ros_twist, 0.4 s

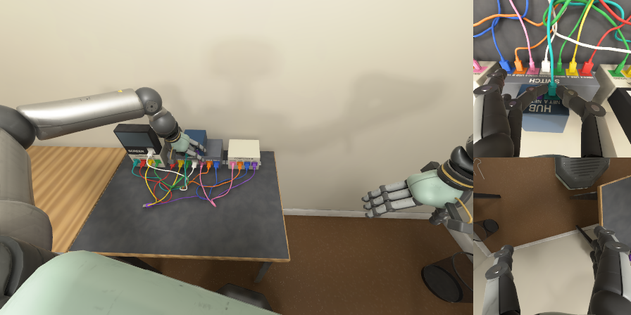R 425 -330 275, 0 0 -100, 0 100 0, 126, tips 0 -75 145, 23 74 147, 0 74 147, -23 74 147. L 584 367 135, 30 3 -95, -15 99 -2, 12, tips 0 15 144, 23 -78 145, 0 -14 146, -23 -78 145. Base. Camera 132 20 701, 64 17 -75, 25 -97 0

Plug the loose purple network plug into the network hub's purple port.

right_twist: {linear: {x: -0.003, y: 0.000, z: 0.001}, angular: {x: 0.00, y: 0.00, z: 0.00}}
right_gripper: {position: 0.126}
right_thumb: {thumb_x: 0.000, thumb_y: 0.000, thumb_z: 0.000}
right_index: {index_x: 0.000, index_y: 0.000, index_z: 0.000}
right_middle: {middle_x: 0.000, middle_y: 0.000, middle_z: 0.000}
right_ring: {ring_x: 0.000, ring_y: 0.000, ring_z: 0.000}
left_twist: {linear: {x: -0.206, y: -0.007, z: 0.016}, angular: {x: -0.02, y: 0.05, z: 0.45}}
left_gripper: {position: 0.021}
left_thumb: {thumb_x: 0.000, thumb_y: 0.014, thumb_z: 0.003}
left_index: {index_x: 0.000, index_y: -0.038, index_z: -0.023}
left_middle: {middle_x: 0.000, middle_y: -0.013, middle_z: 0.000}
left_ring: {ring_x: 0.000, ring_y: -0.044, ring_z: -0.023}
cmd_vel: {linear: {x: 0.000, y: 0.000}, angular: {z: 0.000}}
